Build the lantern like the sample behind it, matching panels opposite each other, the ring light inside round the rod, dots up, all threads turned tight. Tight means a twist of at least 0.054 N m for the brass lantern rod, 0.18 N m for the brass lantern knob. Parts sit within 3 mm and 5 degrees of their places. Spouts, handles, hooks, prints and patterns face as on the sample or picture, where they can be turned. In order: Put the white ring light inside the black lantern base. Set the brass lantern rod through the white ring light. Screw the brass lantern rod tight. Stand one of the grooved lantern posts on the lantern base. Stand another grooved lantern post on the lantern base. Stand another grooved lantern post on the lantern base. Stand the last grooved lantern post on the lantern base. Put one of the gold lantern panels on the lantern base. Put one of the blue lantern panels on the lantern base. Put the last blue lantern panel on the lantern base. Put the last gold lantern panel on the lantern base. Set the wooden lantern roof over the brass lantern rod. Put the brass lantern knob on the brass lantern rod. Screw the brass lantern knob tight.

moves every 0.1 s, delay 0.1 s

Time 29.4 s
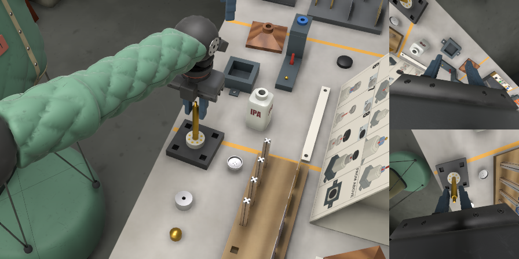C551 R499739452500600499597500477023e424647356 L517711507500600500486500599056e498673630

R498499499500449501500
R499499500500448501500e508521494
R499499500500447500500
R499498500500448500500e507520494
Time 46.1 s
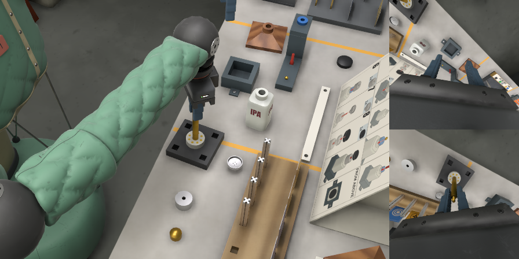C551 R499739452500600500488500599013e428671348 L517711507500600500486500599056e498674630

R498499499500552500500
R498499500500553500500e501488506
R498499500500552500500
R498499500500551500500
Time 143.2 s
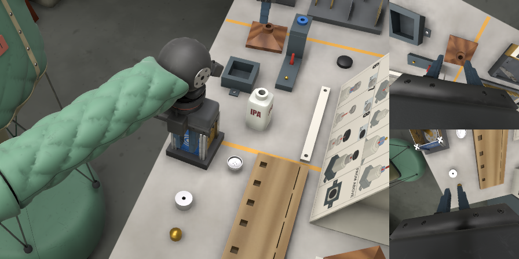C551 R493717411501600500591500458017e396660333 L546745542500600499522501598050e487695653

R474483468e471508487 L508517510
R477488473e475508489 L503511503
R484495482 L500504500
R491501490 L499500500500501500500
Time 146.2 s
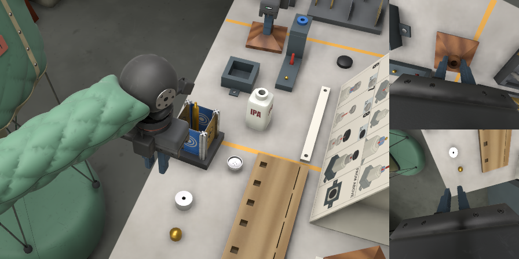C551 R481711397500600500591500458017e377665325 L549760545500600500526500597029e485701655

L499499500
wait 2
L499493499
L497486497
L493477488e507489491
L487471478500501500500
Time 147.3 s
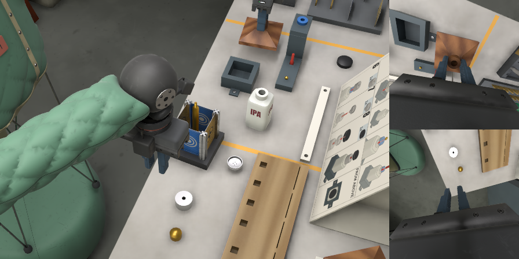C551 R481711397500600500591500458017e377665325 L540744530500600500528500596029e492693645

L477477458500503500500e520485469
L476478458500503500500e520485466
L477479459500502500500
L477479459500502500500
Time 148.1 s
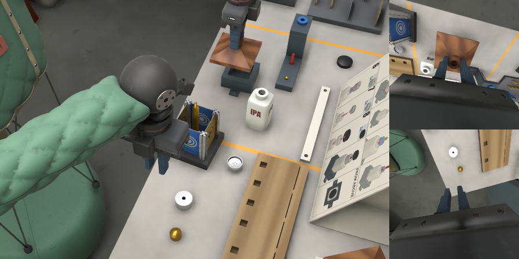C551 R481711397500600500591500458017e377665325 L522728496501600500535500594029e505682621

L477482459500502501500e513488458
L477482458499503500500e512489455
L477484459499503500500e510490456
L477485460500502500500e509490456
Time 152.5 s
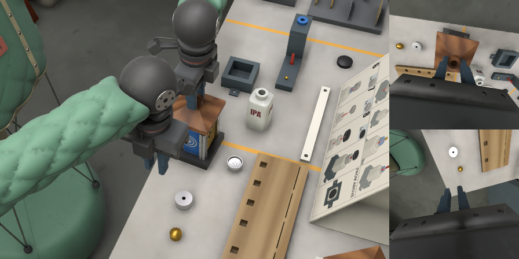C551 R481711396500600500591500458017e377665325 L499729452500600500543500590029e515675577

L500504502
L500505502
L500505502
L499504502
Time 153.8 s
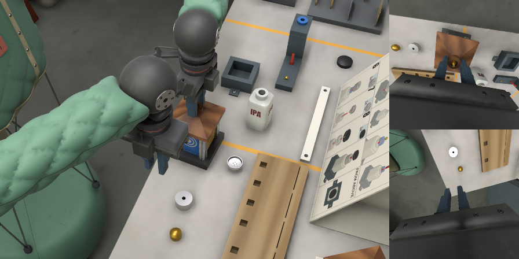C551 R481711396500600500591500458017e377665325 L499735452500600500543500590029e516678577

hold
hold
hold
hold
R501504500500497500529 L499492502
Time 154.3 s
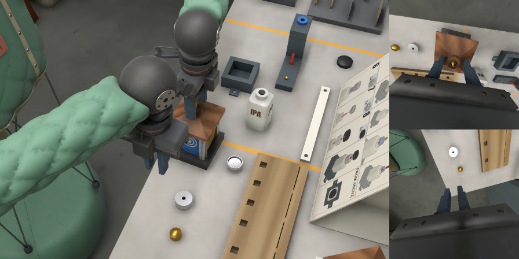C551 R481711396500600500591500458017e377665325 L499735452500600500543500590046e516678577

R502510499500494500500 L499485502
R505520498500489500500 L500475505500499499500
R507528497500485500500 L502468510500497500500e495485506
R508532496500483500500 L507467524500493500500
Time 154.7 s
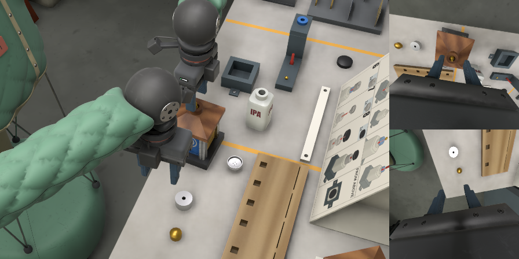C551 R484720395500600500596500473046e379669324 L500725454500600500541500591046e514673579

R508533496500482500500e512514499 L510470537500489500500
R508536497499483500500e512514499 L513476546500486500500
R508538498499484500500e512516498 L515481549500485500500
R505542498500488500500e512519498 L515485550500485500500
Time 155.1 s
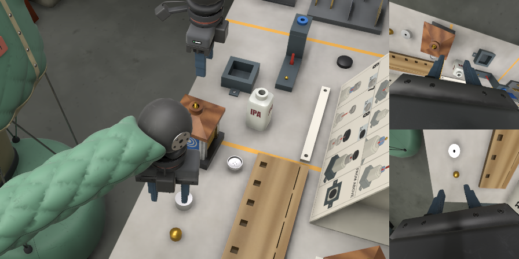C551 R487734393500600500600500496046e382673323 L505716469501600500525500597046e511669593

R503542498500494500500e510518498 L514487549500485500500
R501538499500497499500e510517499 L515489550500485500500
R500532500e508513499 L515491549500486500500
R499523501 L513493546500487500500
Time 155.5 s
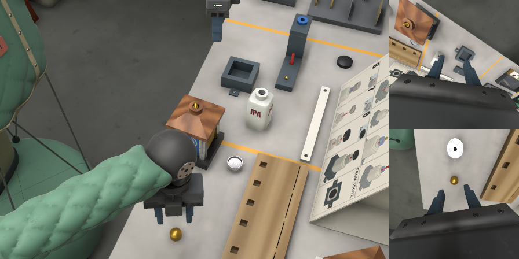C551 R488754392500600500600500505046e384682322 L513710493501600499500501600046e502670619

R499514501500500500500 L512496540501488500500
R500506501 L509500528501491500500
L504504516500495500500
L501503506
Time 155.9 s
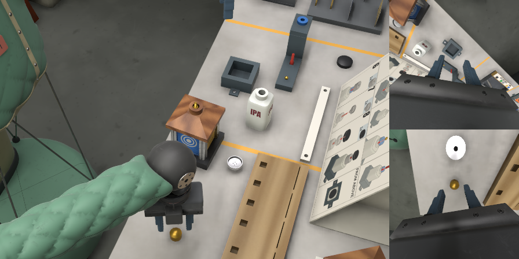C551 R489758392500600500600500505046e385684322 L516710505501600500487500599046e498672629

hold
hold
hold
hold
R499499501
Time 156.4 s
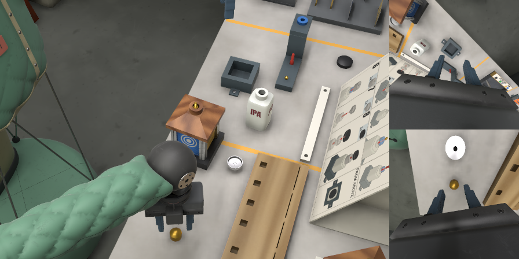C551 R489759392500600500600500505046e385684322 L517711506501600500486500599046e497673630

hold
R499499502
hold
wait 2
R499503501
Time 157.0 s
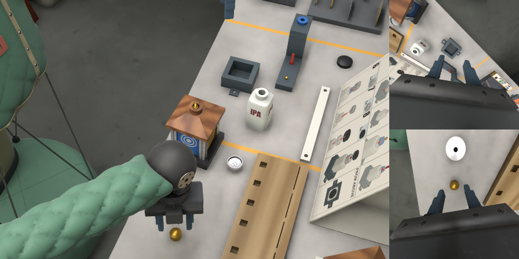C551 R489759393500600500600500505046e385684322 L517711506501600500486500599046e497673630

R500508501
R500513501
R499517501
R499515501
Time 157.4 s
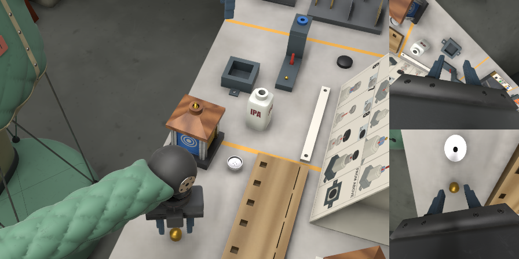C551 R489765393500600500600500505046e386686322 L517711506501600500486500599046e497673630

R499510501
R499504501
hold
hold
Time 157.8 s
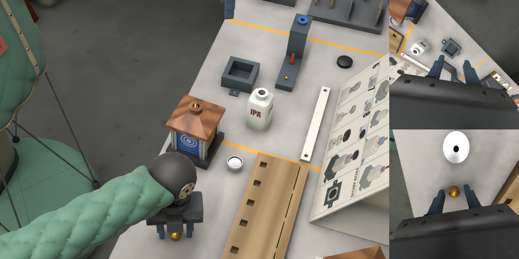C551 R489768393500600500600500505046e387687321 L517711506501600500486500599046e497673630

hold
hold
R500498501
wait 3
R499498501500500500460
R499498501500500500460
R500499500500500500460
R500499500500500500460
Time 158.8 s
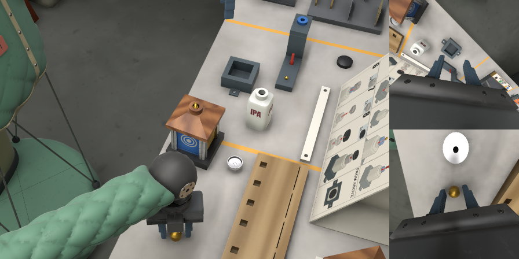C551 R489767393500600500600500505029e387687321 L517711506501600500486500599046e497673630

hold
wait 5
R499493501
R499485502500499500500e503493502
R500473506500496500500e505487504
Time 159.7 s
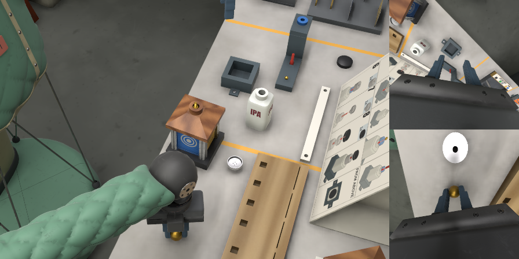C551 R489765393500600501600500506024e387686322 L517711506501600500486500599046e497673630

R501465512499493500500
R502462519499488500500
R503466524500484500500
R504470527500482500500
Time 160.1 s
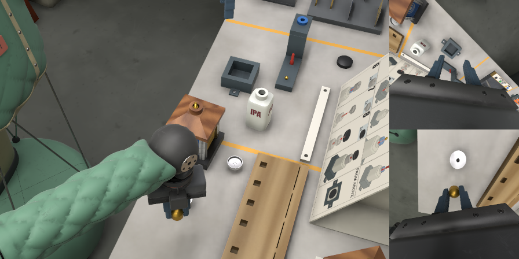C551 R490750400500600500597500523024e390680324 L517711506501600500486500599046e497673630

R504475527500482500500e522487512
R504478527500482500500
R504480527500482500500
R503483526500483500500
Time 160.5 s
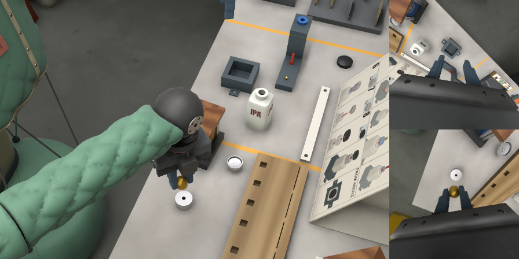C551 R492742410500600500589500546024e396675327 L517711506501600500486500599046e497673630

R503484526500482500500
R504484526500482500500e523492513 L499499500
R504485527500483500500e523492514
R504485527500482500500e523494514
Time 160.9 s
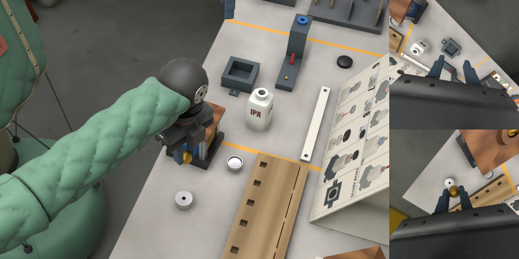C551 R494734423500600500571500570024e406670334 L517711506501600500486500599046e498673630

R503486526500482500500e522496513
R503486526500483500500e522495514
R503487526500483500500e523497515
R504487526500482500500e523498515
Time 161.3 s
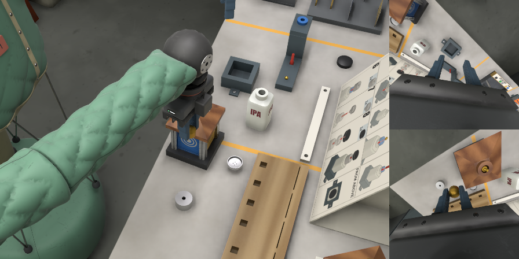C551 R496729435500600500549500587024e414667339 L517711506501600500486500599046e497673630

R503487526500482500500e522497515
R503488526500483500500e522498515
R503489525501483500500e522500516
R503493522501485500500e519501514
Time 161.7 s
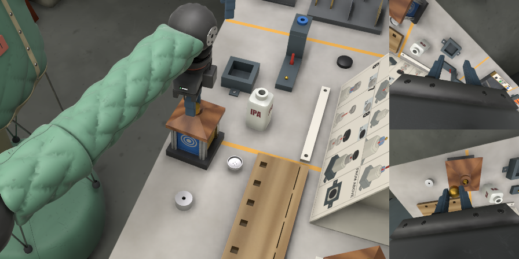C551 R498725445500600500528500596024e420665344 L517711506501600500486500599046e498673630

R502497518500487500500
R500502510500492500500
R499505503
R499504499
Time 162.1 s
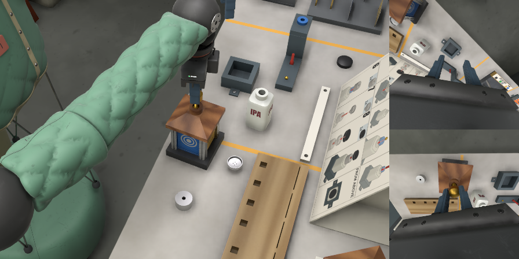C551 R499725452500600500512500599024e426665349 L517711507501600500486501599046e497673630

hold
hold
hold
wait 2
R498499499
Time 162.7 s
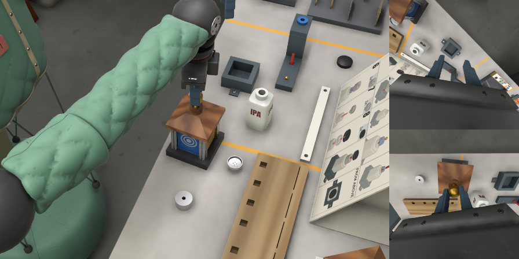C551 R499726452500600500512500599024e427665349 L517711507501600500486500599046e497673630

hold
hold
hold
R497501499
R496503499
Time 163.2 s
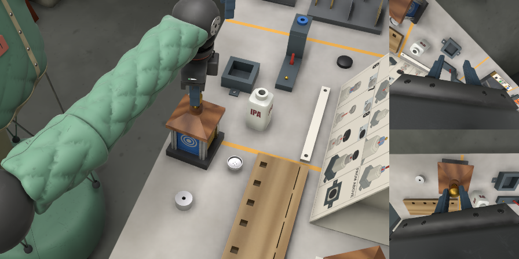C551 R499726452500600500512500599024e426665348 L517711507501600500486500599046e497673630

hold
hold
R499499499
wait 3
R499499500
R500500501
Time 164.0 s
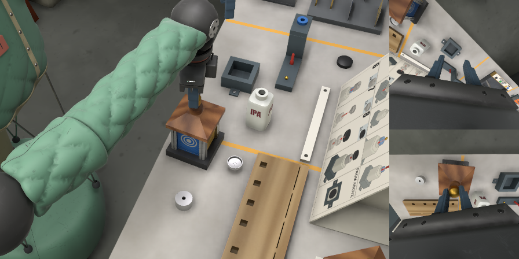C551 R498727451500600500512500599024e426666348 L517711506501600500486500599046e497673630

R500502501
R499504500
R498504499
R499503499
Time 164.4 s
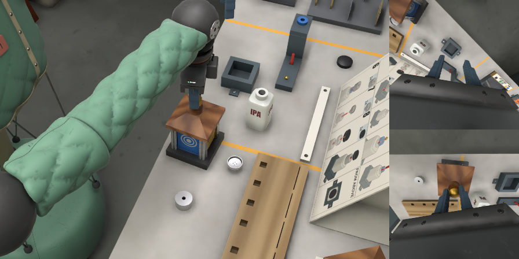C551 R499729452500600500512500599024e427667348 L517711507501600500486500599046e497673630

R499502499
hold
R499499500
hold
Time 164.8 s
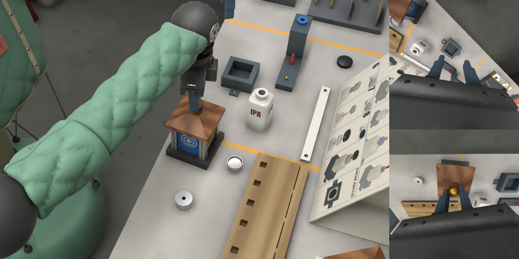C551 R499730452500600500512500599024e427668348 L517711506501600500486500599046e497673630

hold
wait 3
R499499500500504500500
R499499500500511500500
R499499500500527499500
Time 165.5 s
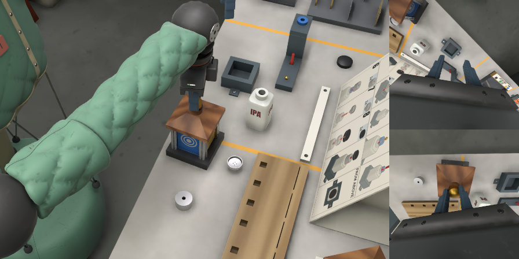C551 R499730452500600500514500599024e427668348 L517711506501600500486500599046e497673630

R499499500500543499500e500491504
R499499500500549500500
R499499500500551500500e500487506
R499499500500551499500
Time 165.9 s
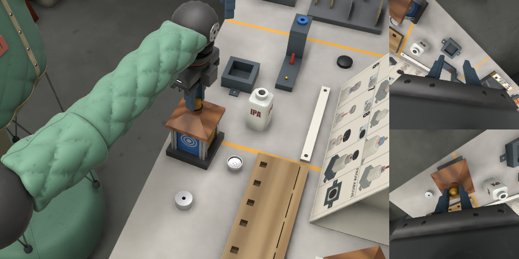C551 R499730452500600500572500569024e426661350 L517711507501600500486500599046e497673630

R499499500500551499500e500487507
R499499500501551500500
R499499500500551500500e499486507
R499499499500551499500
